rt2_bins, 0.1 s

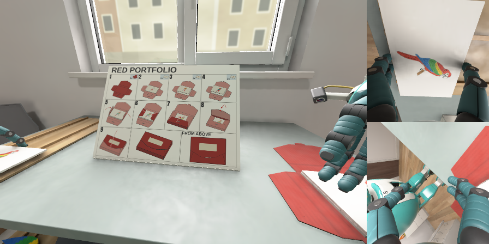R 341 -210 850, -30 62 -73, 31 -66 -68, 80, tips 0 -49 146, 12 48 147, -12 48 147. L 483 527 757, 0 0 -100, 99 -13 0, 126, tips 0 79 143, 12 -78 144, -12 -78 145. Base. Head 0 20. Camera 191 0 968, 94 0 -34, 0 -100 0

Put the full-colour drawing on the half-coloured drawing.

0 128 128 128 128 128 128 92 128 128 128 128 128 128 128 128 128 128 128 128 128 128 128 5 128 124 130 128 129 128 128 130 129 128 128 128 128 128
